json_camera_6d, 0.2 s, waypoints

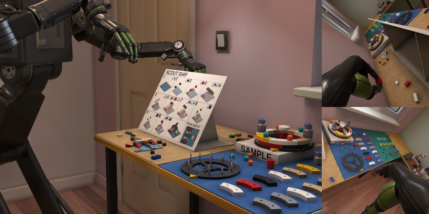R -131 -148 1251, 0 98 17, 91 7 -41, 96, tips 15 -12 123, 21 106 124, 4 106 125, -13 107 122, -28 104 102. L 165 -93 1868, 23 97 3, -43 7 90, 3, tips 15 -34 124, 16 -60 126, 6 -44 65, -10 -42 57, -22 -41 53. Base. Camera 416, -1 -98 -17
{"right": {"position": [-0.131, -0.148, 1.251], "rotation": [0.419, -0.159, 0.894, 0.908, 0.069, -0.414], "gripper": 0.096, "thumb": [0.015, -0.012, 0.123], "index": [0.021, 0.106, 0.124], "middle": [0.004, 0.106, 0.125], "ring": [-0.013, 0.107, 0.122], "little": [-0.028, 0.104, 0.102]}, "left": {"position": [0.165, -0.093, 1.868], "rotation": [-0.872, 0.223, -0.435, -0.431, 0.072, 0.900], "gripper": 0.003, "thumb": [0.015, -0.034, 0.124], "index": [0.016, -0.060, 0.126], "middle": [0.006, -0.044, 0.065], "ring": [-0.010, -0.042, 0.057], "little": [-0.022, -0.041, 0.053]}, "base": [0.000, 0.000, 0.000]}

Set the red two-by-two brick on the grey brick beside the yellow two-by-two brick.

{"right": {"position": [-0.131, -0.148, 1.251], "rotation": [0.419, -0.160, 0.894, 0.908, 0.068, -0.414], "gripper": 0.096, "thumb": [0.015, -0.012, 0.123], "index": [0.021, 0.106, 0.124], "middle": [0.004, 0.106, 0.125], "ring": [-0.013, 0.107, 0.122], "little": [-0.028, 0.104, 0.102]}, "left": {"position": [0.161, -0.130, 1.830], "rotation": [-0.925, 0.195, -0.327, -0.310, 0.111, 0.944], "gripper": 0.000, "thumb": [0.016, -0.041, 0.122], "index": [0.017, -0.052, 0.123], "middle": [0.006, -0.044, 0.064], "ring": [-0.010, -0.042, 0.057], "little": [-0.021, -0.041, 0.052]}, "base": [0.000, 0.000, 0.000]}
